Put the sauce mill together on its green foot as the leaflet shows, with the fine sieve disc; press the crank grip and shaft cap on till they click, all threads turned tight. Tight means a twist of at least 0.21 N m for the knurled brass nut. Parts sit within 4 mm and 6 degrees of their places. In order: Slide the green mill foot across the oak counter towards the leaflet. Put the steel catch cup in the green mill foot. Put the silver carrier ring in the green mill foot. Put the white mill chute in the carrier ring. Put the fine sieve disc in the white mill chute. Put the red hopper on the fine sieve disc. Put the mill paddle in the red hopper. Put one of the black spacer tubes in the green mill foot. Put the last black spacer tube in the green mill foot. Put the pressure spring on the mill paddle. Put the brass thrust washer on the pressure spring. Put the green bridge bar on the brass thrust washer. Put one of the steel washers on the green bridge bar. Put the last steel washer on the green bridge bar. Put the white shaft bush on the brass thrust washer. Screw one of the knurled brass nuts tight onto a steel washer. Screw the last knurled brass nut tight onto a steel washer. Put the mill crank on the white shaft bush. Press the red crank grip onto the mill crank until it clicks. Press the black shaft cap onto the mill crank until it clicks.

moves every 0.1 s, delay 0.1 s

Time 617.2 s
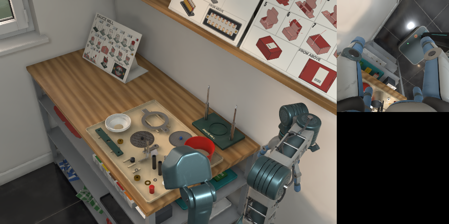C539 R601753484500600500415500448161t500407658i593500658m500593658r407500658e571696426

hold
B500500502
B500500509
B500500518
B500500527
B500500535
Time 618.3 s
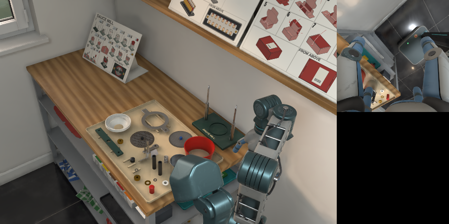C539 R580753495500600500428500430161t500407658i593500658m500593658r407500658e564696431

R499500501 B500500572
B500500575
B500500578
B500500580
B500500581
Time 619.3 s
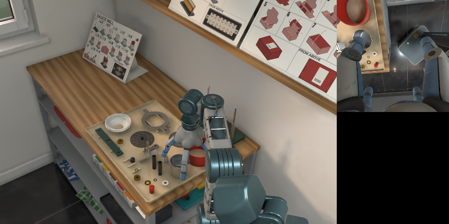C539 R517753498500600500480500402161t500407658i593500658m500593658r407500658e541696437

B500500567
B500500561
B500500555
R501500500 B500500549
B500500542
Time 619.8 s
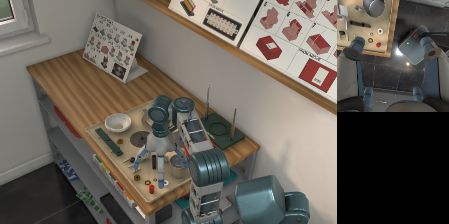C539 R493753489500600500504500400161t500407658i593500658m500593658r407500658e530696435

B500500534
B500500525
B500500516
R501500500 B500500508
B501500501
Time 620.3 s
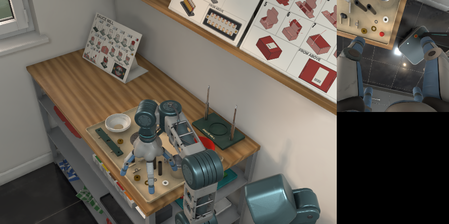C539 R484753484500600500514500401161t500407658i593500658m500593658r407500658e526696433

B505500497
B509500493
B514500490
B518500486
B523500484
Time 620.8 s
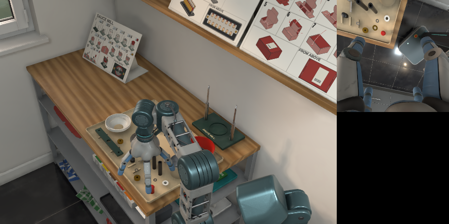C539 R482753484500600500512500401161t500407658i593500658m500593658r407500658e522696433

B527499481
B531499478
R500500501 B535499476
B540499475
B544499472
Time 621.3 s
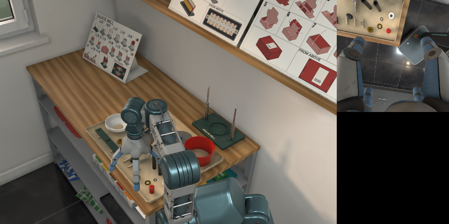C539 R472753488500600500504500400161t500407658i593500658m500593658r407500658e510696433

B547499469
B550498466
B553498463
R500500500 B557498463
B560498461
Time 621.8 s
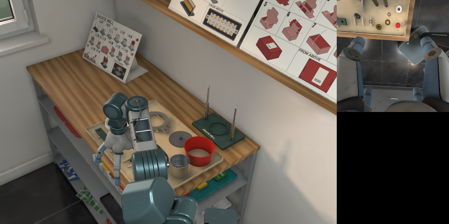C539 R457753494500600500491500400161t500407658i593500658m500593658r407500658e488696435

B562497458
B564497457
B567497457
B569497456
B570497453
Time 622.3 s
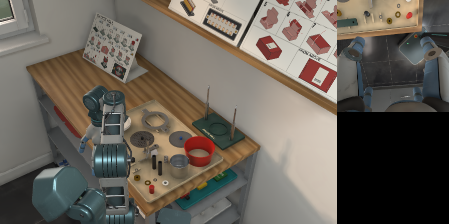C539 R439753505500600500474500403161t500407658i593500658m500593658r407500658e460696441

B571497453
B572497452
B573496451
B573496450
B574496452
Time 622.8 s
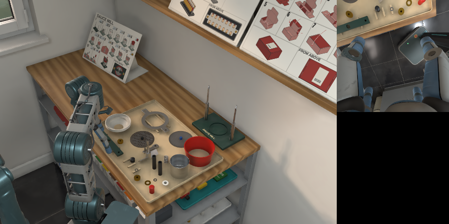C539 R422752520500600500456500410161t500407658i593500658m500593658r407500658e431696454

B574497453
B573496453
B572496452
B571496453
B570497455
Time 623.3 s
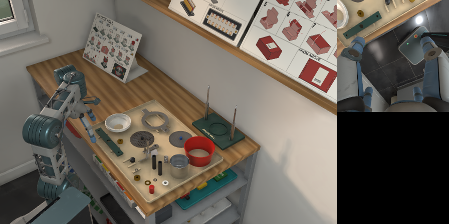C539 R408752539500600500440500420161t500407658i593500658m500593658r407500658e403696472

B569497455
B567497456
B565497457
B563497459
B560497460
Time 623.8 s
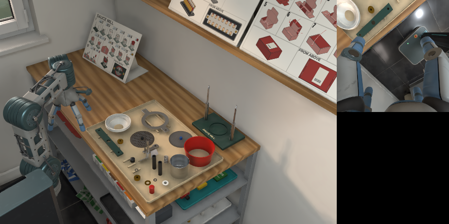C539 R397753559500600500427500432161t500407658i593500658m500593658r407500658e381696494

B557497463
B554498466
B551498468
B548498470
B544498472
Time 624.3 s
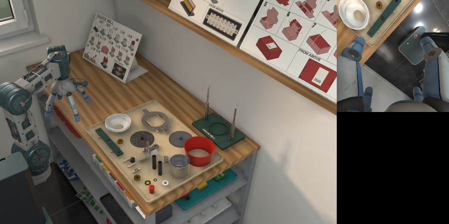C539 R392753576500600500418500443161t500407658i593500658m500593658r407500658e366696514

B540499476
B536499479
B532499481
R500500500 B528499484
B524499488
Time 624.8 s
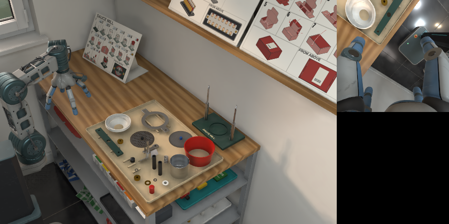C539 R390753588500600500413500451161t500407658i593500658m500593658r407500658e358696530

B519500491
B515500493
B510500494
B506500495
hold
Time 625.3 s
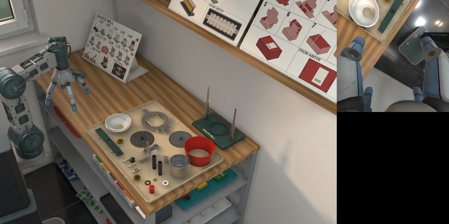C539 R388753594500600500411500454161t500407658i593500658m500593658r407500658e354696538

hold
hold
B500500499
B500500493
B500500484
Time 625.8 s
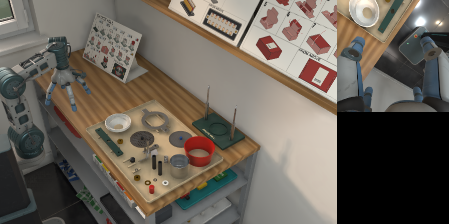C539 R389753594500600500411500454161t500407658i593500658m500593658r407500658e354696538

B500500473
B500500464
B500500456
R501500499 B500500449
B500500442
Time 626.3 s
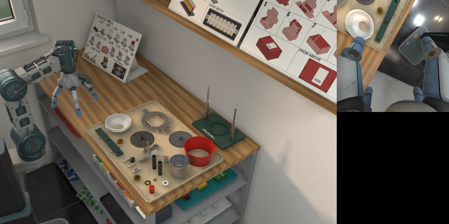C539 R399753585500600500406500466161t500407658i593500658m500593658r407500658e357696535

B500500436
B500500430
B499500426
B499500423
B500500421
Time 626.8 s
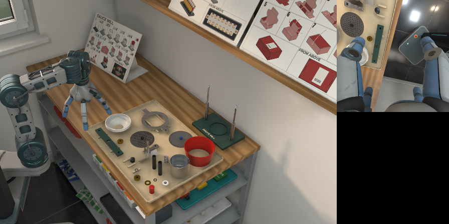C539 R416753562500600500400500491161t500407658i593500658m500593658r407500658e363696525

R500500500 B500500420
B500500421
B499500422
B499500424
B500500427
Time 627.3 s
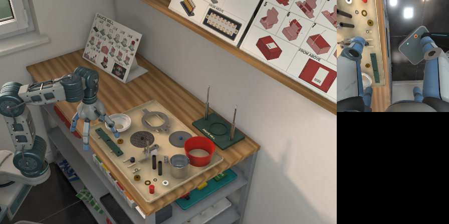C539 R428753532500600500402500522161t500407658i593500658m500593658r407500658e366696513

B500500432
B500500439
B499500446
B499500453
B500500460
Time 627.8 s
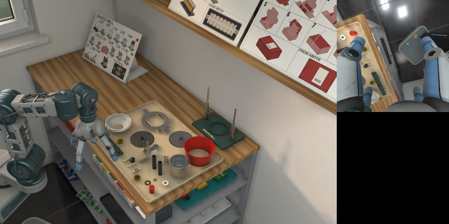C539 R430753507500600500410500544161t500407658i593500658m500593658r407500658e365696502

R500500501 B500500469
B500500479
B500500488
R500499501
hold
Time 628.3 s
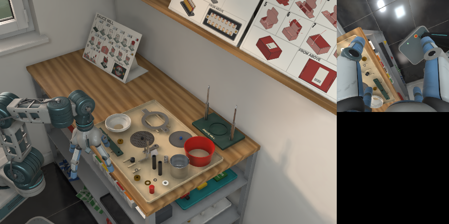C539 R430753497500600500415500552161t500407658i593500658m500593658r407500658e365696498

R500500501
hold
hold
hold
B502500497
B510500487
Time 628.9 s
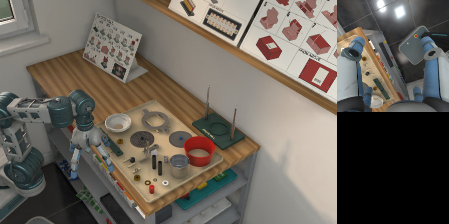C539 R430753498500600500415500552161t500407658i593500658m500593658r407500658e365696498

B523499471
B535499456
R501500501 B544498446
B549497438
R500500499 B552497434
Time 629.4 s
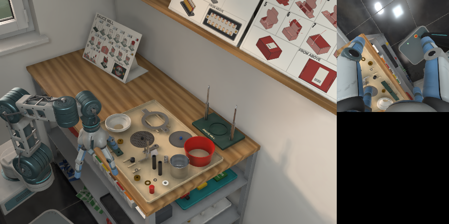C539 R437752495500600500424500565161t500407658i593500658m500593658r407500658e371696505

B551497438
B545498444
B537498454
R499500499 B526499468
R500500500 B513500486
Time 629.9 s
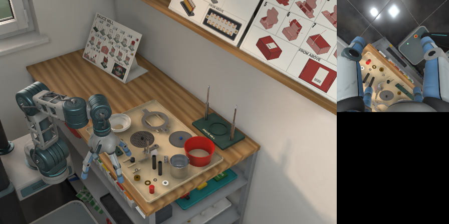C539 R446753490500600500439500580161t500407658i593500658m500593658r407500658e385696514

R500500501
R499499500
hold
hold
hold
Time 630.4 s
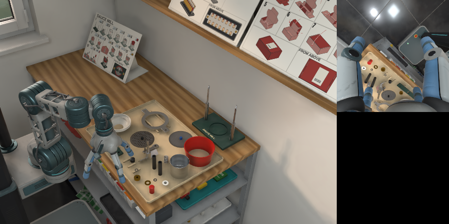C539 R447753491500600500440500580161t500407658i593500658m500593658r407500658e387696516

R500499500 B500500500
R500493500e500493500
R500485500e500485500
R500478500e500479500
R500478500e500477500
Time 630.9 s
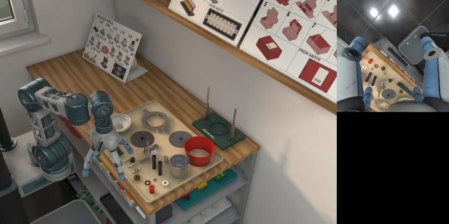C539 R447748491500600500440500580161t500407658i593500658m500593658r407500658e387693516

R500482500e500482500
R500490500e500490500
hold
hold
hold
R503499500500501500500
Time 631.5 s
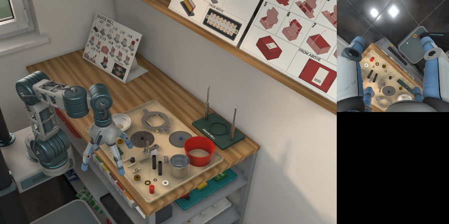C539 R447742491500600500440500580161t500407658i593500658m500593658r407500658e387686516

R511497500499503500500
R524493500497506500500
R538489502496509501500e531501503
R549486508496512500500e541502508
R557484517496515500500e548503512
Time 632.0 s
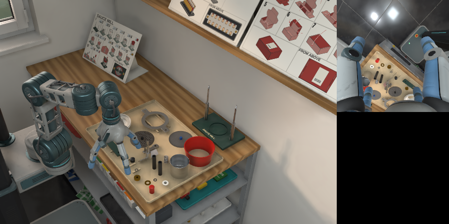C539 R457740491499600497447502585161t500407658i593500658m500593658r407500658e395686516

R560482526497516499500e552505516
R559483536498517498500e553507522
R554485545500517498500e550509526
R547488550502515498500e546510528
R539492549503513498500e538509529
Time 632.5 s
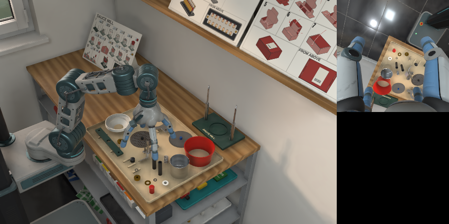C539 R486732506499600495474505596161t500407658i593500658m500593658r407500658e421689525

R529495544503511499500e529508526
R519497534502508499500e519506520
R510498520502504499500
R503499507
hold
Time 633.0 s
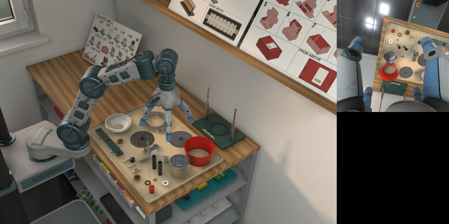C539 R500730526500600500491500600161t500407658i593500658m500593658r407500658e435693536

R500500500
hold
Rt500501498i503500497m500503497r497500497
Rt500513504i491500503m500491503r509500503
Rt500524507i486500505m500486505r514500505
Rt500524505i486500504m500486504r514500504
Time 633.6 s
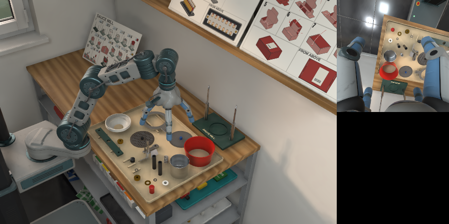C539 R500730526500600500491500600161t500410657i593500657m500593657r407500657e435693537

Rt500524504i486500504m500486504r514500504
Rt500525501i486500503m500486503r514500503
Rt500524499i486500502m500486502r514500502
Rt500524498i486500502m500486502r514500502
Rt500521497i486500501m500486501r514500501
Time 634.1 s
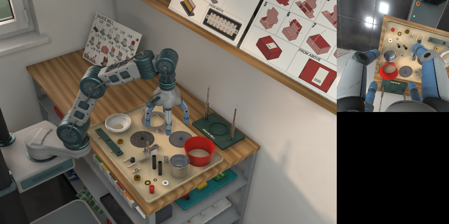C539 R500730526500600500491500600103t500450664i571500663m500571663r429500663e435693537

Rt500517498i486500501m500486501r514500501
Rt500516497i486500500m500486500r514500500
Rt500515497i486500500m500486500r514500500
Rt500513497i486500499m500486499r514500499
R502503503500501500500t500511498i516500497m500516497r484500497
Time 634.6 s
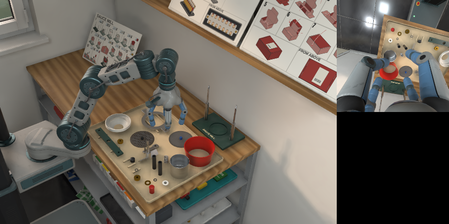C539 R500730526500600500491500600055t500478660i552500664m500552664r448500664e435693537

R509513513499504499500t500508498i520500493m500520493r480500493
R517524523499508498500t500507500i508500494m500508494r492500494
R522531531499511498500t500506500i517500495m500517495r483500495
R523533532500512497500t500505500i502500498m500502498r498500498
R520528527500510497500i498500499m500498499r502500499
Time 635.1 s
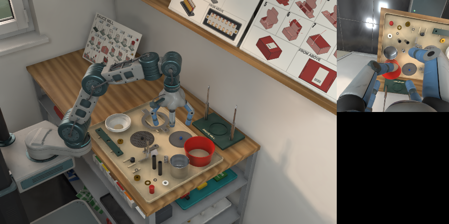C539 R506738534502600499501501600051t500491658i561500659m500561659r439500659e436694541

R515521521501508498500i497500499m500497499r503500499e508504523
R513518518501507498500i496500500m500496500r504500500e509507534
R513520521500507498500i495500500m500495500r505500500e509511538
R518525525500509497500e511514535
R522532530501511496500i495500500m500495500r505500500e511514528
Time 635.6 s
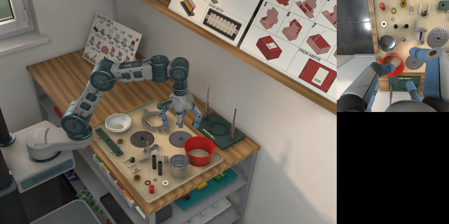C539 R515751547505600499517500599048t500495658i562500658m500562658r438500658e441697555

R524535534502511496500i495500500m500495500r505500500e511514521
R525534536502510495500i495500500m500495500r505500500
R526532536502509494500i495500500m500495500r505500500
R525531536502507494500i495500500m500495500r505500500
R525530537502506494500i495500500m500495500r505500500
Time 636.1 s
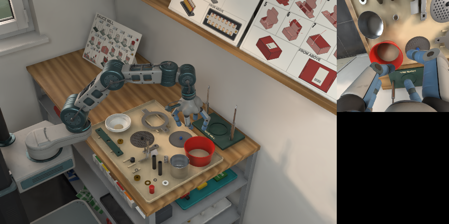C539 R528768564512599501535495593041t500495658i555500658m500555658r445500658e448705566

R525529537503505493500i495500500m500495500r505500500
R524526537503503491500i495500500m500495500r505500500
R523524537503501491500i495500500m500495500r505500500
R523523537503500491500i495500500m500495500r505500500
R524522536503499491500i494500500m500494500r506500500
